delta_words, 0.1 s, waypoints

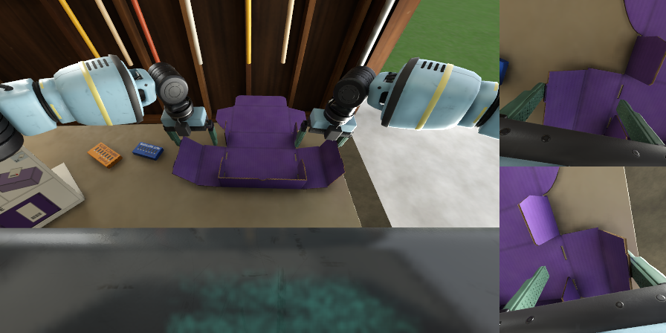R 208 463 395, -11 99 5, 99 11 -5, 110. L -169 465 411, 7 100 5, 100 -7 -5, 110. Base. Head 0 56. Camera 1398, 0 83 56, 100 0 0

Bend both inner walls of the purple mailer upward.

R left 4 up 2 tipnear 1 L right 6 up 2 near 1 tipnear 1 cw 1 tipleft 1 close 1 B500500501 E504500
